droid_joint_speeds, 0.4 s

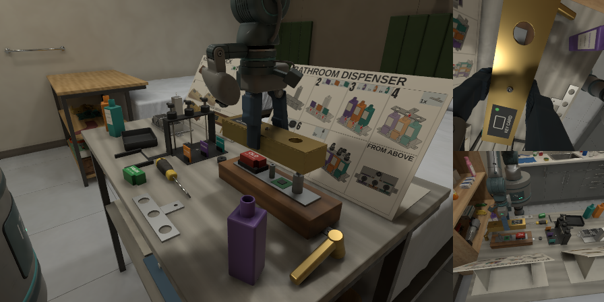R joints 11 41 104 0 35 -95, 566 -106 156, -1 0 -100, -99 11 1, 60. Torso joints 262. Camera 195 -447 357, 60 69 -40, 75 -66 -2

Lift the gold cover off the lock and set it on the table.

[0.15, -0.10, 0.55, -0.01, -0.45, -0.14, 0.44, 0.000]
